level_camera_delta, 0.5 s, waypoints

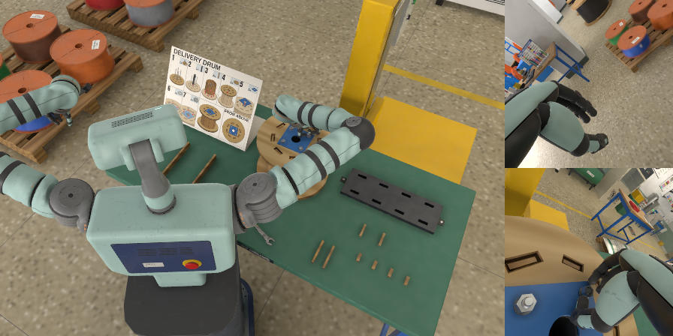R 186 1094 905, 1 100 0, 97 0 23, 11, tips 14 23 90, 14 57 91, 5 36 62. L -612 941 845, 0 100 0, 93 0 -38, 27, tips 13 -20 104, 18 -59 105, 3 -59 105. Base. Camera 1289, -1 82 57, 100 1 0

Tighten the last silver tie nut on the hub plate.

R502500500500400500493t500505500i500494500m500500500 L501500500500500500499t500500500m500501500 B500500500
